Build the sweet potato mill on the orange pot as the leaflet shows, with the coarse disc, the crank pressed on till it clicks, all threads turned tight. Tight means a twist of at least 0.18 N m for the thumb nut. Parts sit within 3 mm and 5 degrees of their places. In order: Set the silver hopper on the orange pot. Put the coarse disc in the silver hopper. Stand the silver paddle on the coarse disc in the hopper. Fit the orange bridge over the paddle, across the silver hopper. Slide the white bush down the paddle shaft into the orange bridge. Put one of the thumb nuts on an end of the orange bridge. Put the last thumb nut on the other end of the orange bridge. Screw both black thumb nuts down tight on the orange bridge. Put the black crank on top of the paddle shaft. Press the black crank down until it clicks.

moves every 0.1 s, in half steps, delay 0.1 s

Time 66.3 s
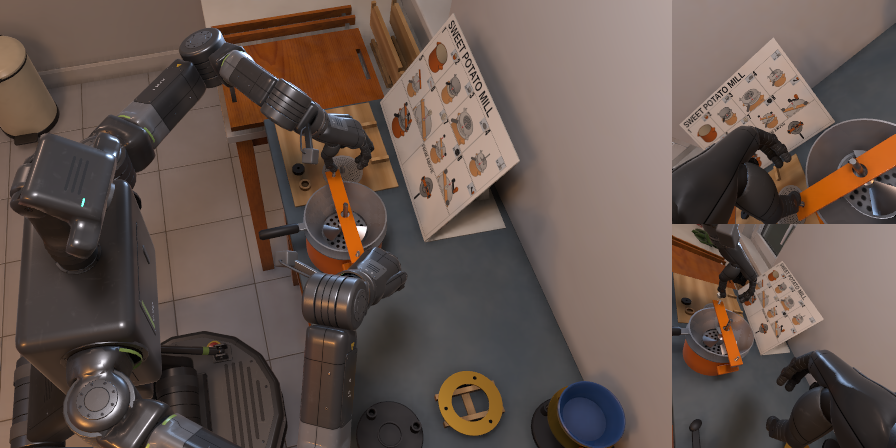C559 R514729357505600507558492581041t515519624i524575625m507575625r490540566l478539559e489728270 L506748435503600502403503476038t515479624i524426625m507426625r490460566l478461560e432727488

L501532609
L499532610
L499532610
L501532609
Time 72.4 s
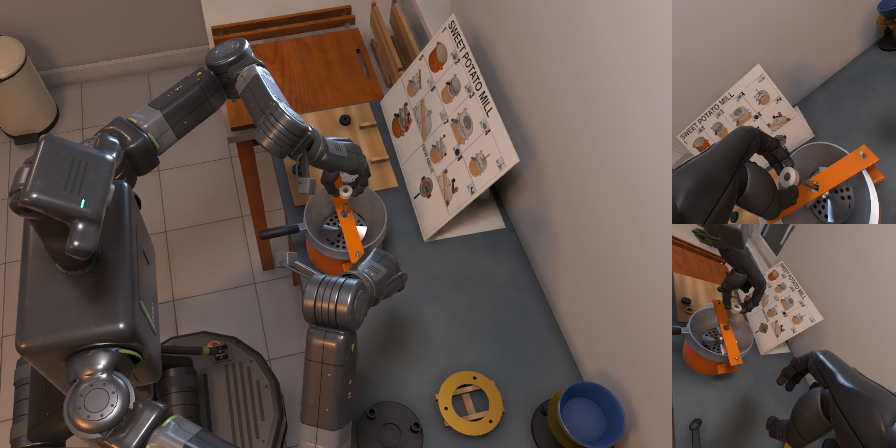C559 R514729356505600507558492581041t515519624i524575625m507575625r490540566l478539559e489728270 L506741413503600501403504476019t515472624i524437625m506439625r490458556l478458551e450722475

L497516499
hold
hold
hold
L498498501
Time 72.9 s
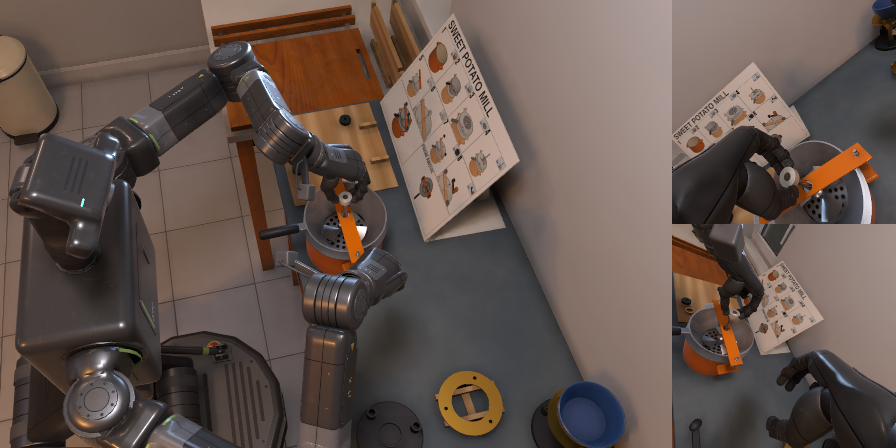C559 R514729357505600506558492581041t515519624i524575625m507575625r490540566l478539559e489728270 L506744412503600501403503477019t515472624i524437625m506439625r490458556l478458551e450724475

hold
L497498505
hold
hold
L498500501
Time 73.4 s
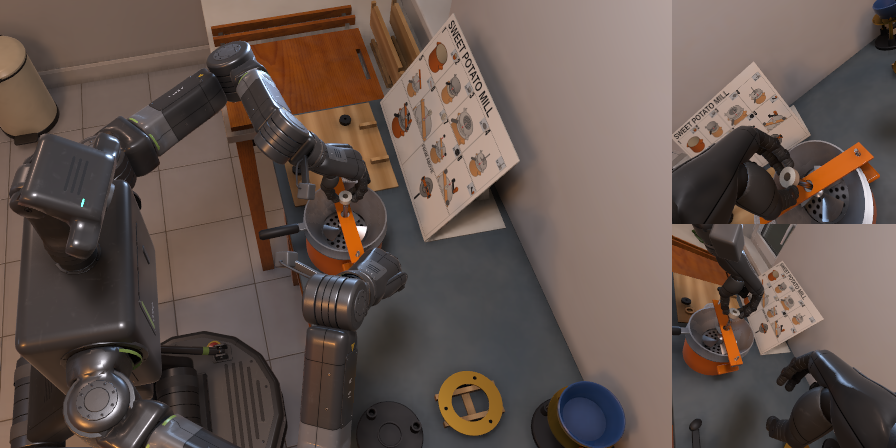C559 R514729357505600506558492581041t515519624i524575625m507575625r490540566l478539559e489728270 L506744413503600501403503477019t515472624i524437625m506439625r490458556l478458551e450724475

hold
hold
L498504501499498498500
L498510501
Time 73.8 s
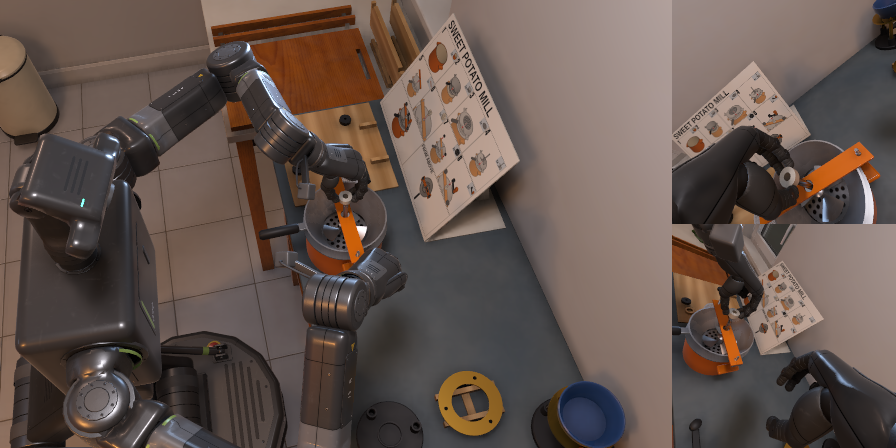C559 R514729357505600506558492581041t515519624i524575625m507575625r490540566l478539559e489728270 L506745413503600501403503477019t515472624i524437625m506439625r490458556l478458551e450724475

L498514501497498499500
L498514501
L498518501
L498524501
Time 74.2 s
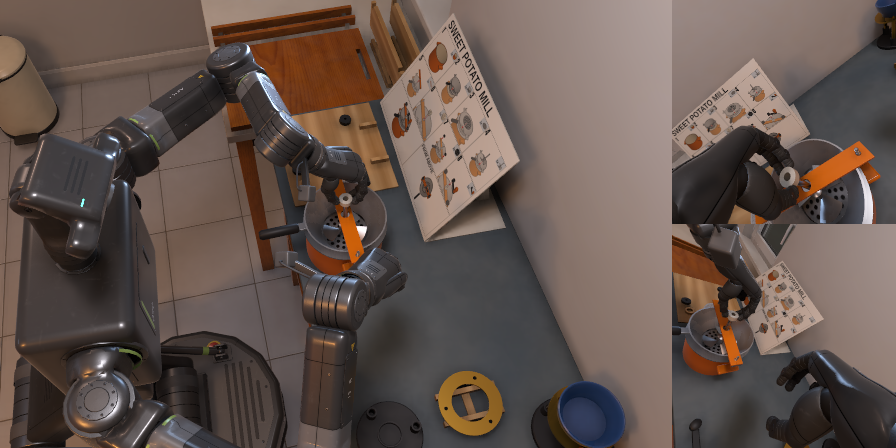C559 R514729357505600506558492581041t515519624i524575625m507575625r490540566l478539559e489728270 L506747413504600499403504476019t515472624i524437625m506439625r490458556l478458551e449726476

L497530499
L497534499
L498530501
L498524501
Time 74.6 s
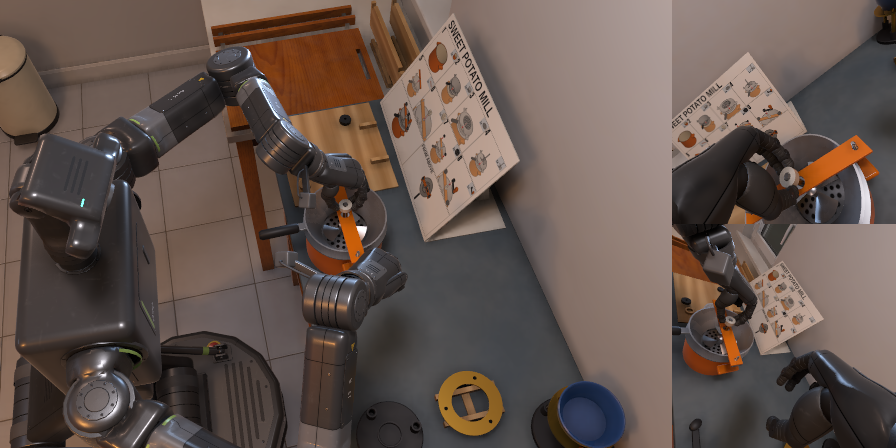C559 R514729357505600506558492581041t515519624i524575625m507575625r490540566l478539559e489728270 L506753413504600499403504476019t515472624i524437625m506439625r490458556l478458551e448729477

L498516501
L497512499t500490497i499506498m500504498r500499500
L497508499t500497499i500502499m500502499
Lt500501500i500499500m500499500r500501500
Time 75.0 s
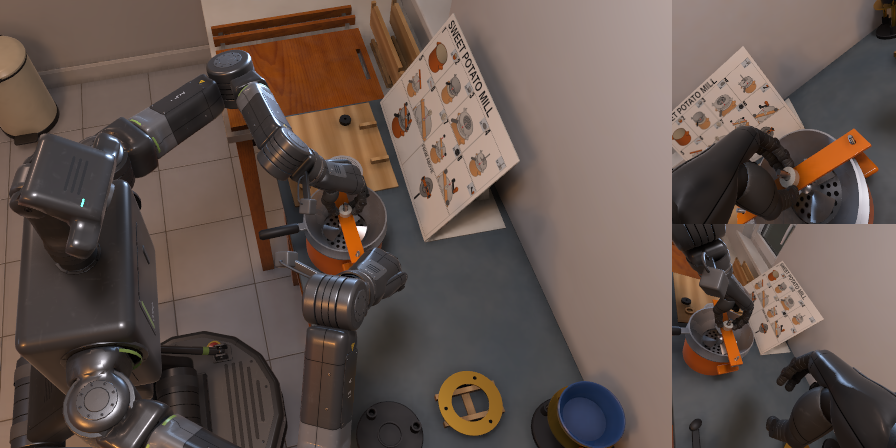C559 R514729357505600506558492581041t515519624i524575625m507575625r490540566l478539559e489728270 L506757413504600499403504476019t515472624i524437625m506439625r490458556l478458551e448732477

L498500501t500501500i500498500r500501500
Lt500501500i500498500m500497500
Lt500502500i500498500m500497500
Lt500505500i500494500m500491500r500500501l500501501
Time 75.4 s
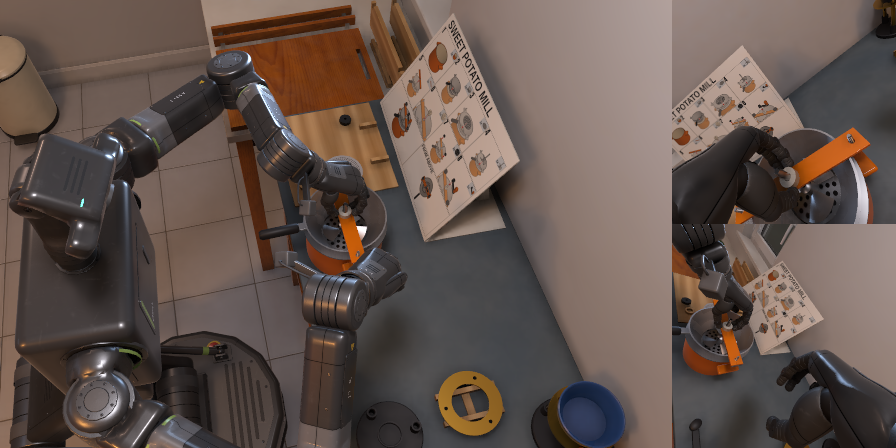C559 R514729357505600507558492581041t515519624i524575625m507575625r490540566l478539559e489728270 L506758413504600499403504476023t515474624i524435625m506438625r490458556l478458551e448732477

Lt500507500i500492500m500487501r500502503l500500503
Lt500504500m500487501r500501506l500501504
Lm500496500l501502506
L497490499m500501500r500500503
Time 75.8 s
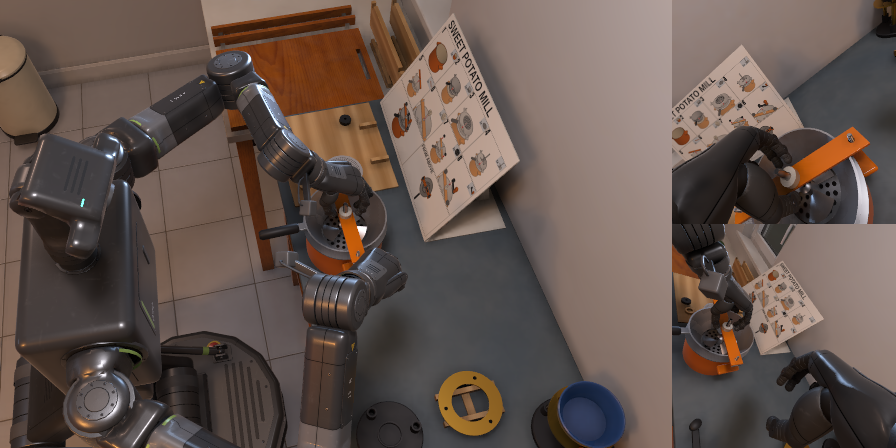C559 R514730357505600506558492581041t515519624i524575625m507575625r490540566l478539559e489728270 L506758413504600499403504476039t515480624i524428625m506425625r490460560l478458554e448732477

L497478499r500500502l500500502e503486501
L496462501r500500502l500500502e501472502
L494448506t500501500i500499500m500499500r500500502e501472502
L485446524m500499500r500500502e484472514
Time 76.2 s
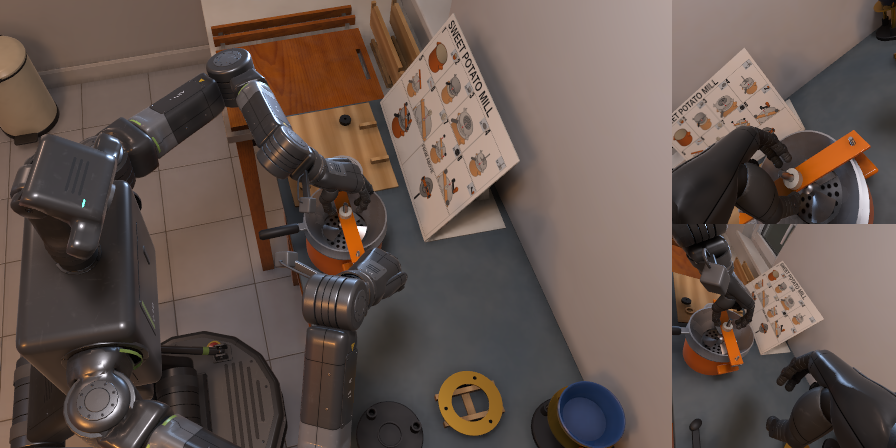C559 R514730357505600506558492581041t515519624i524575625m507575625r490540566l478539559e489728270 L506756413504600499403504476039t515480624i524427625m506426625r490460563l478460558e448729477

L473458545r500500502e465486529
L460474570l501501501e433494552
L448494591
L444504603502500499500
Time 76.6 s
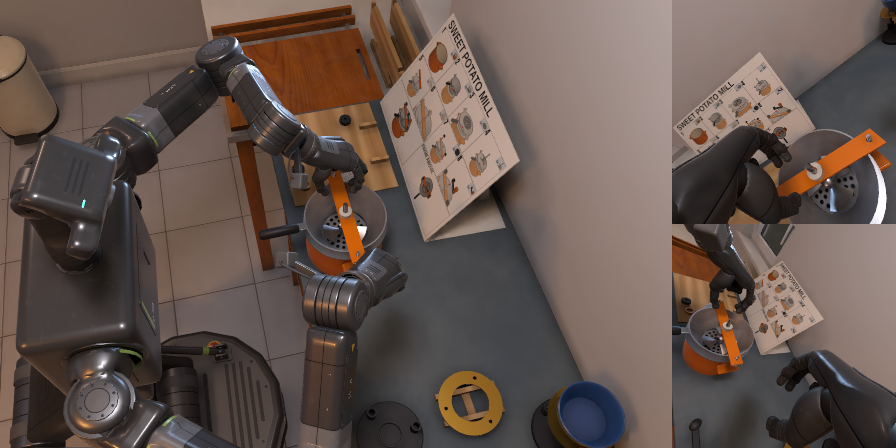C559 R514730356505600507558492581041t515519624i524575625m507575625r490540566l478539559e489728270 L502747421504600499403504476041t515481624i524426625m506425625r490460566l478461560e441726482

L441508606
L441510602
L443512601
L446528596501500502500
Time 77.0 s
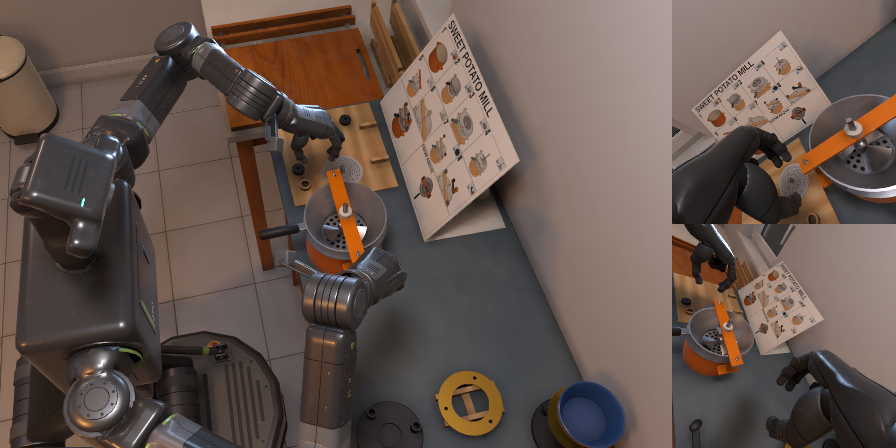C559 R514729357505600507558492581041t515519624i524575625m507575625r490540566l478539559e489728270 L490748442504600500403504476041t515481624i524426625m506425625r490460566l479461560e417728494

L450550589
L462576568503500501500
L475596544
L486604522
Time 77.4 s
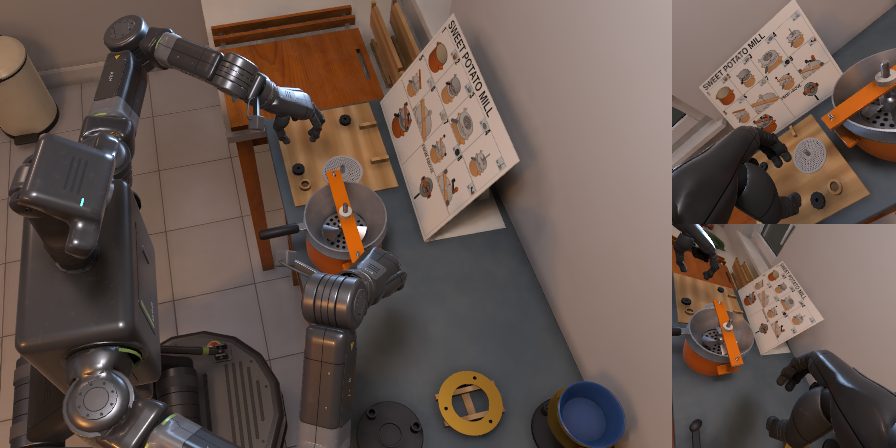C559 R514729357505600506558492581041t515519624i524575625m507575625r490540566l478539559e489728270 L481758460504600501403504476041t515481624i524426625m506425625r490460566l479461560e392727498

L494600508
L498578501
L499552498
L499526498
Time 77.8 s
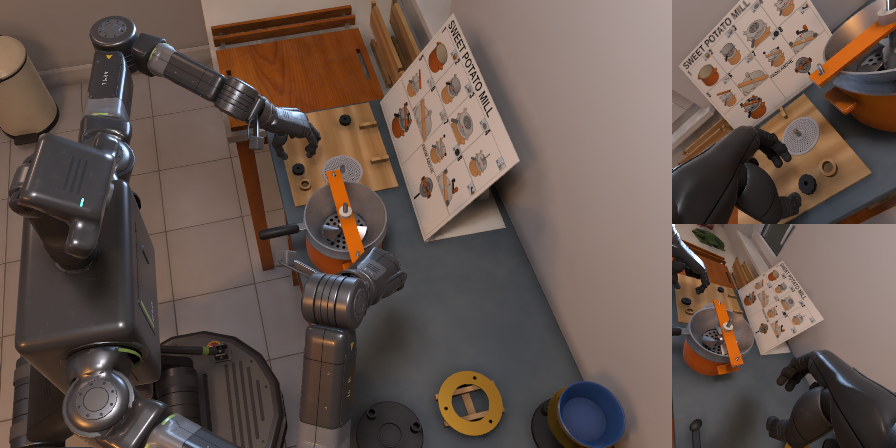C559 R514729357505600506558492581041t515519624i524575625m507575625r490540566l478539559e489728270 L479777463503600501403503476041t515481624i524426625m506425625r490460566l479461560e385728497

hold
L499500498
hold
hold
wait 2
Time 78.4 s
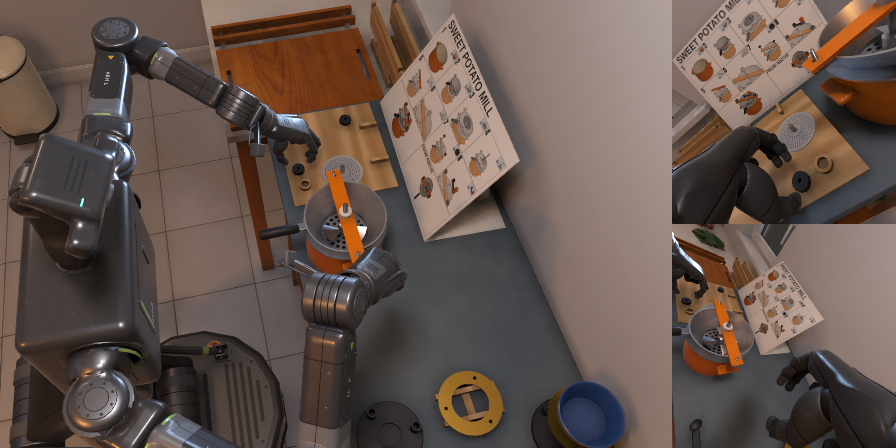C559 R514729357505600506558492581041t515519624i524575625m507575625r490540566l478539559e489728270 L479781463504600501403504476041t515481624i524426625m506425625r490460566l479461560e385728497

L501498496
L503496495
hold
hold
hold
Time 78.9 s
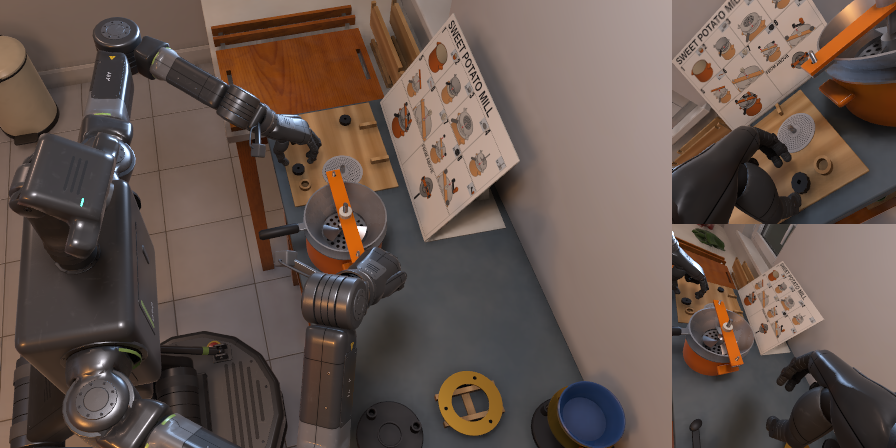C559 R514729357505600506558492581041t515519624i524575625m507575625r490540566l478539559e489728270 L479781463504600501403504476041t515481624i524426625m506425625r490460566l479461560e386729497

L497506499
L497518499
L499530498
L499538498t500498500i500503500m500503500
L499532498t500496500i500505500m500505500
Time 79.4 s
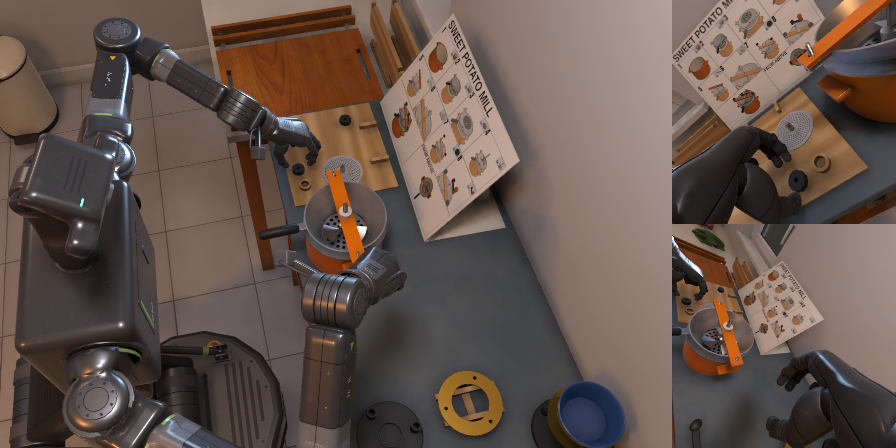C559 R514729357505600506558492581041t515519624i524575625m507575625r490540566l478539559e489728270 L479784463503600501403504476041t515481624i524426625m506425625r490460566l479461560e386729497

L499524498m500505500
Lt500496500i500505500m500505500
Li500505500m500505500
L499498498t500497500i500505500m500505500
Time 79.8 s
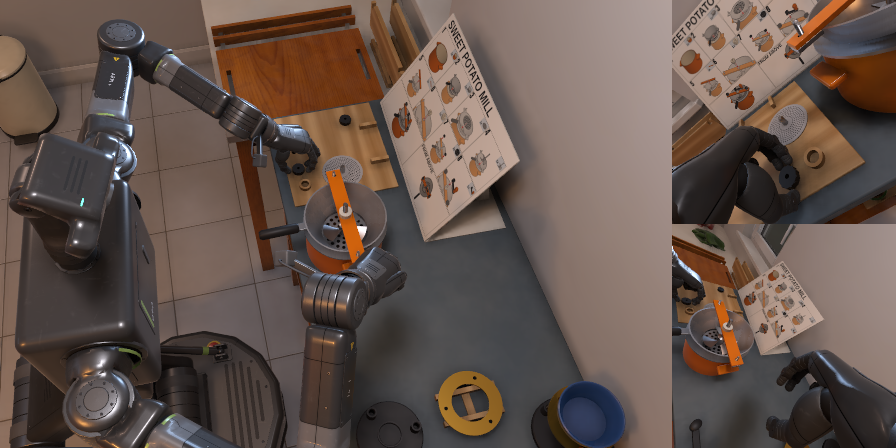C559 R514729357505600506558492581041t515519624i524575625m507575625r490540566l478539559e489728270 L479789463504600501403504476032t515477624i524431625m506430625r490460566l479461560e387730497

Lt500497500i500505500m500505500
Lt500497500i500505500m500505500
Lt500501500i499500500m500505500
Lt501497499i499502499m500501499
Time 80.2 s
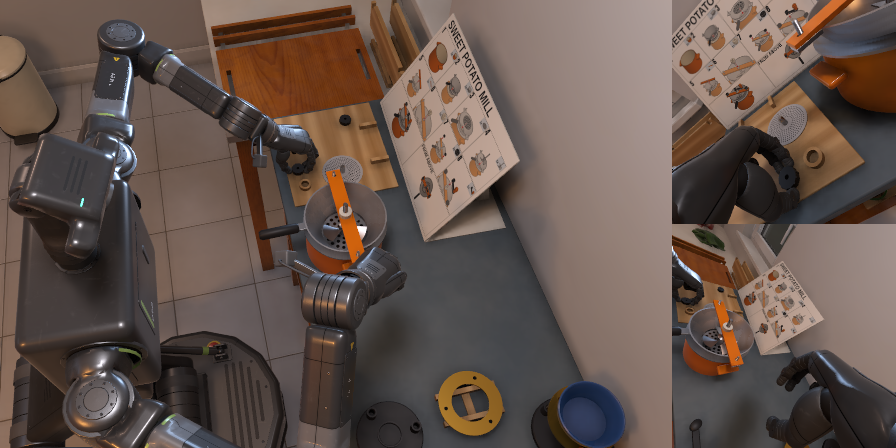C559 R514729357505600506558492581041t515519624i524575625m507575625r490540566l478539559e489728270 L479789463504600501403504476024t515475624i524436626m506436626r490460566l479461560e387730497

Lt501491498i499504498m500502498r500500498l500499498
Lt501485497i499507498m500504498r500500497l501500497
L499492498500502500500t501485497i499507498m500505498l501500497
L499480498r500500497l501500497
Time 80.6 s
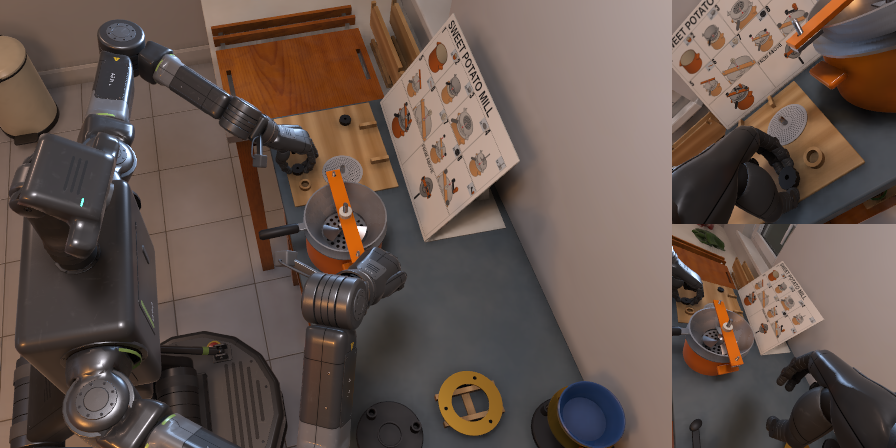C559 R514729357505600506558492581041t515519624i524575625m507575625r490540566l478539559e489728270 L479789463504600501403504476023t515474624i524437625m506437625r490460564l479461558e387730497

L499456498500504500500i499508498m500506498r500500497
L499430498500506500500l500500498
L502406493500508500500r500500497l500500498
L505392484500510500500
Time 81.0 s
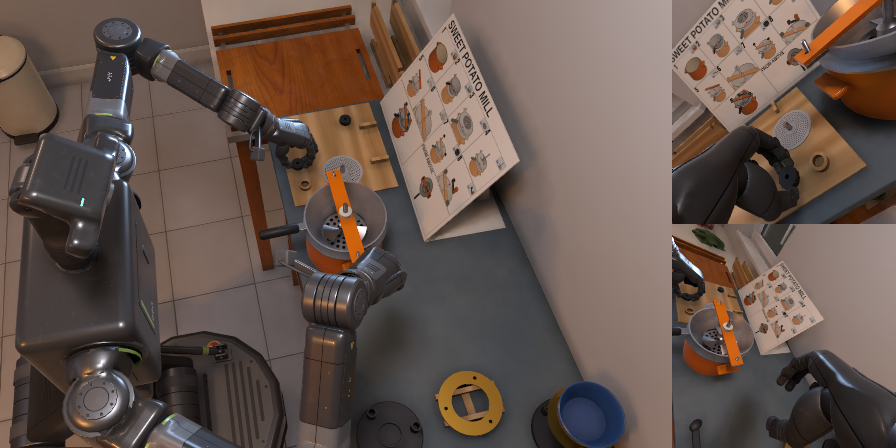C559 R514729357505600506558492581041t515519624i524575625m507575625r490540566l478539559e489728270 L479784463503600501403504478022t515474624i524436625m506437625r490460561l479461556e386729497

L515394463500512500500r500499497l500499498
L524404439500514500500e569504504
L535422416500514500500
L542440404500512500500r500499498l500499498
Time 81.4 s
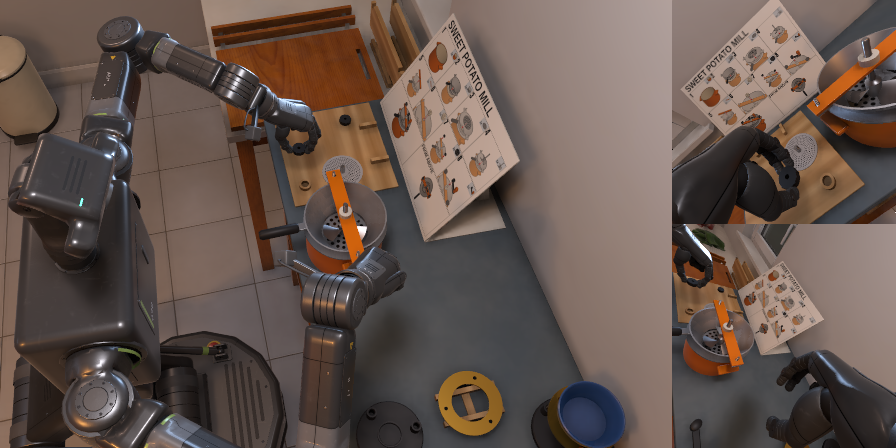C559 R514729357506600506558492581041t515519624i524575625m507575625r490540566l478539559e489728270 L481764458504600501401504485022t515474624i524437625m506437625r490460558l479460553e392728498

L545454396500512500500
L545458394500512500500
L545458394500512500500r499498499l500499499
L545460394500512500500e621482451
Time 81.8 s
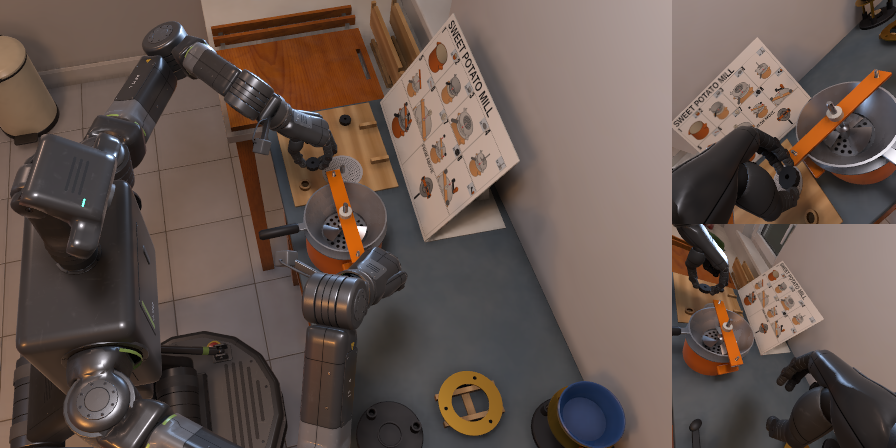C559 R514729357505600506558492581041t515519624i524575625m507575625r490540566l478539559e489728270 L489753440504600500400504494022t515474624i524437625m506437625r490459556l478459551e417729494

L545460394500512500500
L543460395500512500500
L543460395500510500500
L543460395499510498500
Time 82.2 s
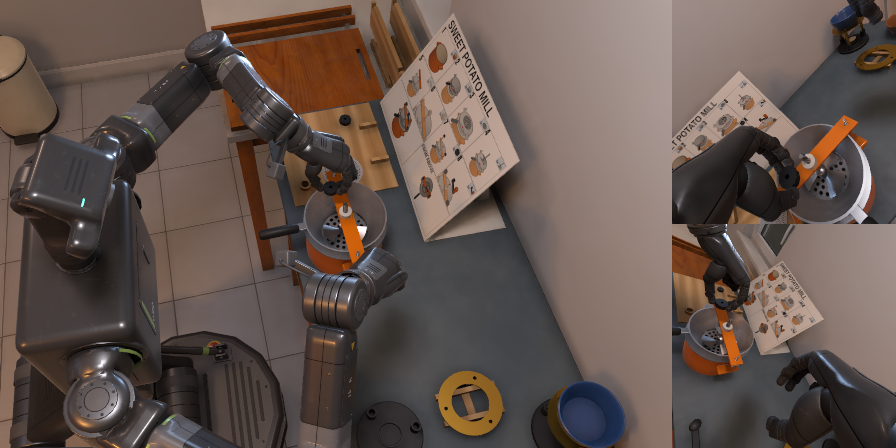C559 R514729357505600506558492581041t515519624i524575625m507575625r490540566l478539559e489728270 L500744416503600500400503503022t515474624i524437625m506437625r490457556l478458550e440725483

L543468395499512498500
L542484397499514498500
L533516417499516498500e547502444
L520554451500514500500e520524477
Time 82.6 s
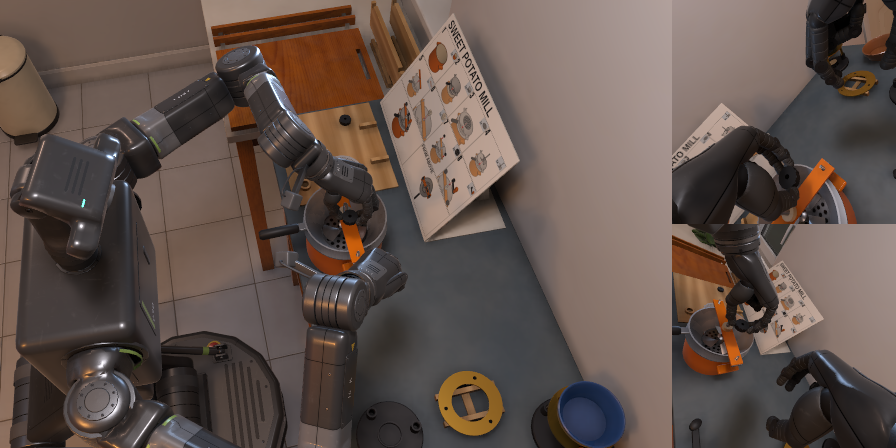C559 R514729356505600506558492581041t515519624i524575625m507575625r490540566l478539559e489728270 L509739395503600500401503511022t515474624i524437625m506437625r490457556l478458550e457721467

L507568483500512500500
L499552498
L496530501497504499500
hold
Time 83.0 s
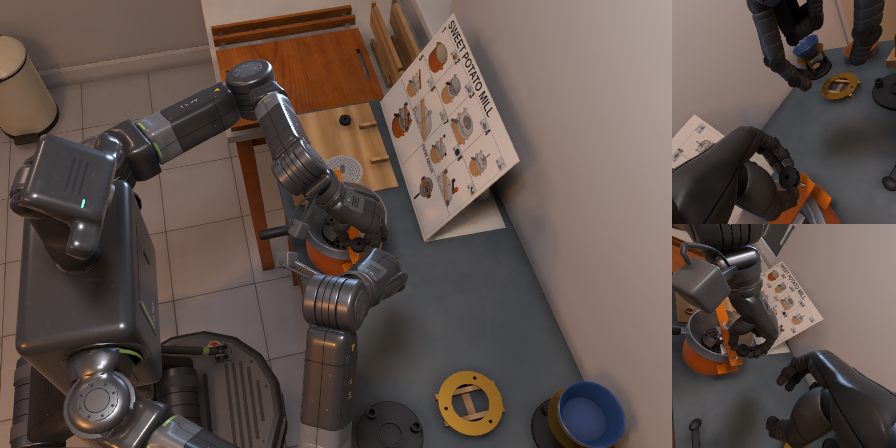C559 R514729356505600507558492581041t515519624i524575625m507575625r490540566l478539559e489728270 L512749389503600500402503519022t515474624i524437625m506437625r490457556l478458550e459726464

L498502501
L498498501
hold
hold
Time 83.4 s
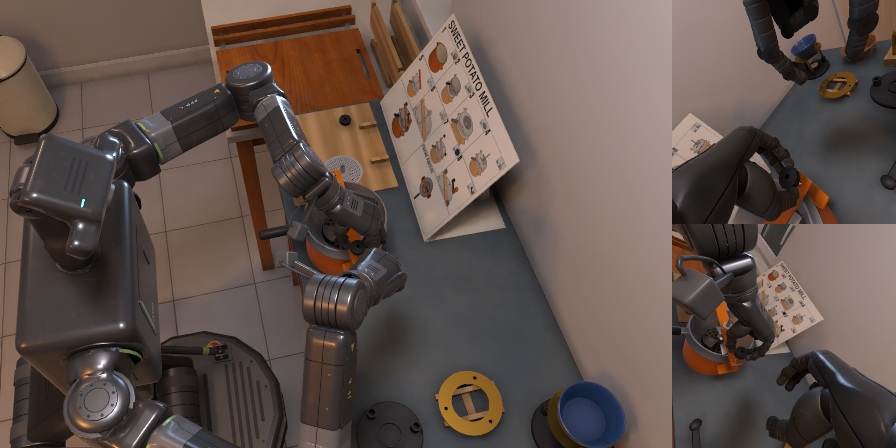C559 R514729356505600507558492581041t515519624i524575625m507575625r490540566l478539559e489728270 L512751389503600499402503520022t515474624i524437625m506437625r490457556l478458550e459728465

hold
L497498503
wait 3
L499502503501500502500
L501508502503500503500
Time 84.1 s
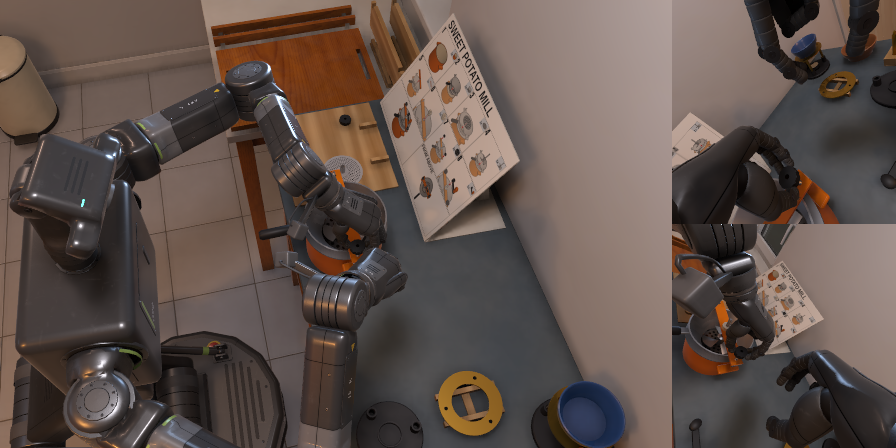C559 R514729356505600507558492581041t515519624i524575625m507575625r490540566l478539559e489728270 L512751389503600499402503520022t515474624i524437625m506437625r490457556l478458550e459728465

L501512502
L500510500
L498508501
L496506501
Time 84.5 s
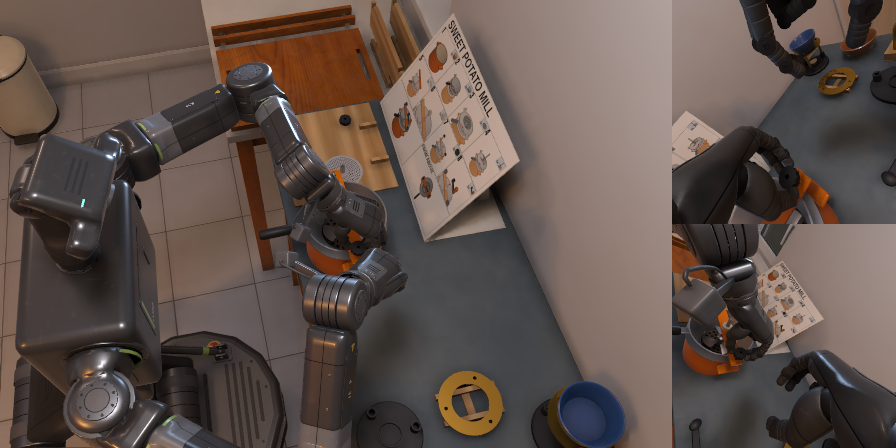C559 R514729356505600507558492581041t515519624i524575625m507575625r490540566l478539559e489728270 L512753389502600500402502520022t515474624i524437625m506437625r490457556l478458550e459728465

L496504501
hold
hold
L498502501
L498506501
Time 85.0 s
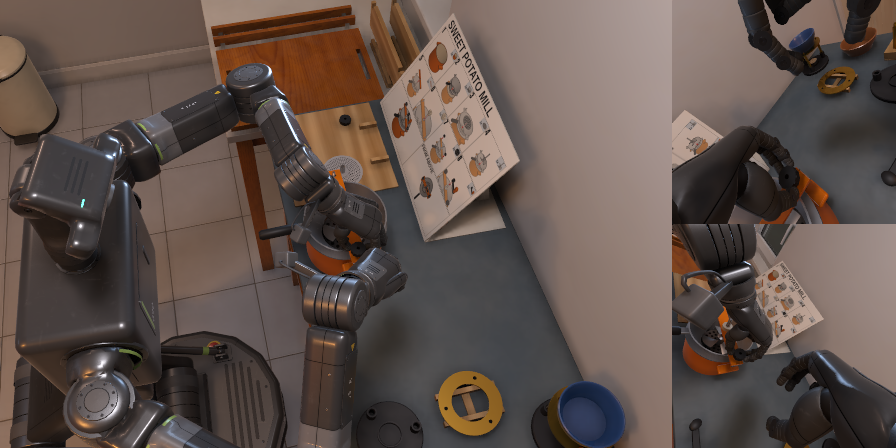C559 R514729356505600507558492581041t515519624i524575625m507575625r490540566l478539559e489728270 L512754389502600500402502520022t515474624i524437625m506437625r490457556l478458550e459729465

hold
L496504501t501490497i499506498m500504498
Lt500497499i500502499m500501499
L498502501t500501500i500499500m500499500
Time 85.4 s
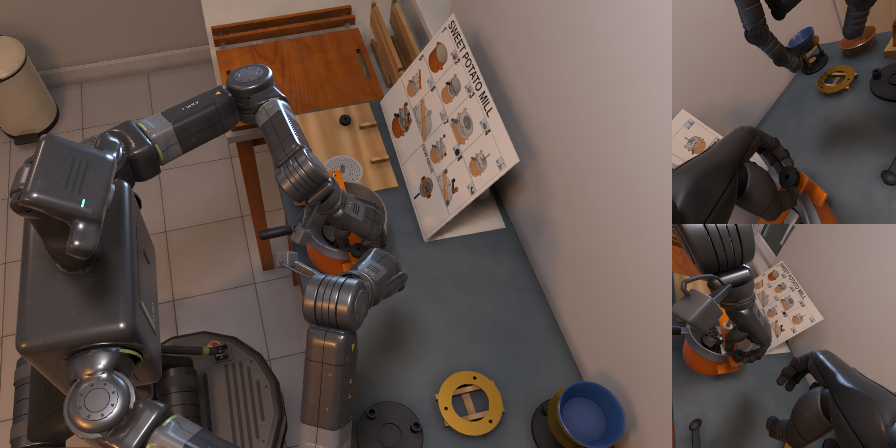C559 R515730356505600507558492581041t515519624i524575625m507575625r490540566l478539559e489728270 L512755389502600500402502520022t515474624i524437625m506437625r490457556l478458550e459730465

L498500501t500501500i500499500m500499500
Lt500502500i500498500m500498500
Lt500502500i500498500m500498500
Lt500505500i500493500m500493500r500501501l500501501
